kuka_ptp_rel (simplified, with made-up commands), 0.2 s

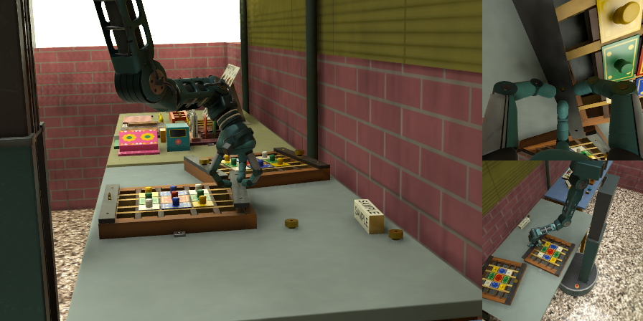R joints -48 11 77 -38 -91 -78, 372 227 57, 5 7 -100, -62 78 3, 27, tips 0 -20 133, 23 13 135, -16 9 133. Torso joints 829. Base. Camera 104 -1409 438, 16 97 -19, 98 -17 -3

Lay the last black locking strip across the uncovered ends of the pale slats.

PTP_REL {A1 0.03, A2 0.13, A3 -1.14, A4 0.01, A5 0.81, A6 0.61}
GRIP(11.6)
